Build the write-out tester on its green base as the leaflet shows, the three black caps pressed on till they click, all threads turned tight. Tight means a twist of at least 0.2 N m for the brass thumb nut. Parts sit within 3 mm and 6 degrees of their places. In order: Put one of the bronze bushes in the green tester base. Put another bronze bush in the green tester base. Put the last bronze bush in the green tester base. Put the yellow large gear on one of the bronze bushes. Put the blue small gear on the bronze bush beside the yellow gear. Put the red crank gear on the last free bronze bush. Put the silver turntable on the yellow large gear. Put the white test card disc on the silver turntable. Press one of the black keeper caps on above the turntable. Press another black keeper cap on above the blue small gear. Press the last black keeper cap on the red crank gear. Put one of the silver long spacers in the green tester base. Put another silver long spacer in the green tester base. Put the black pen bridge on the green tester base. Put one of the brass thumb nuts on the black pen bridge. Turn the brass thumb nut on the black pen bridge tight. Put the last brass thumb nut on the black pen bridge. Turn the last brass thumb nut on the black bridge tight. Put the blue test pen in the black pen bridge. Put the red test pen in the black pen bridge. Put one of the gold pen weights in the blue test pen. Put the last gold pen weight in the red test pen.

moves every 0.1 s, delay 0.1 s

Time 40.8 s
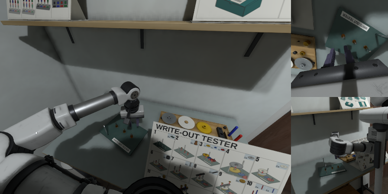C538 R489613339501600501400501492042e422556277

R538493534500502500500
R539501535500502500500e527494547
R539504534500502500500
R540505533501502500500
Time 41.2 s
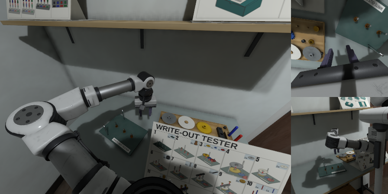C538 R506612354501600500400501495042e434553298

R543506529501502500500
R546506523501502500500
R548506517501502500500
R550506510
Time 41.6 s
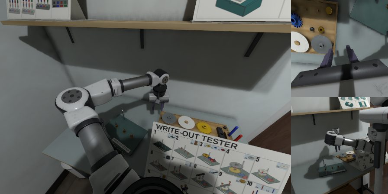C538 R526615364500600500400500498042e450554315

R551505504500502499500
R552505500500503499500
R552506496
R551506492501502500500
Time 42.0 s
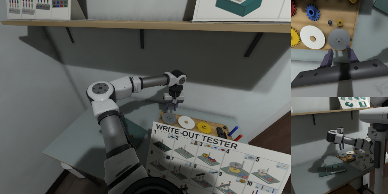C538 R549617365501600500400501500042e466556326

R550505489501503500500
R550505487
R549505484500502499500
R549504482500503499500
